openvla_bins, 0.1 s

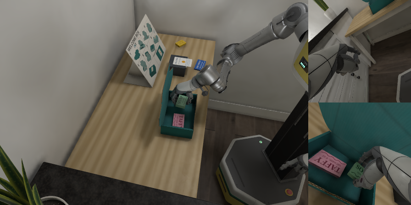R 146 -2 1264, 0 66 75, -98 -14 12, 46, tips 13 19 134, 25 83 135, 6 81 135, -11 78 131. L 648 304 1072, -9 68 73, 98 -8 19, 0, tips 27 -85 102, 31 -119 131, 5 -44 69, -11 -40 63. Base. Camera 1806, 0 -66 -75

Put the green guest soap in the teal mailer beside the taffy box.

128 137 138 127 130 129 78 128 128 128 128 128 128 128 128 128 128 128 128 128 128 128 128 128 128 0 128 128 128 128 128 128 128 128 128 128 128 128 128 128 128
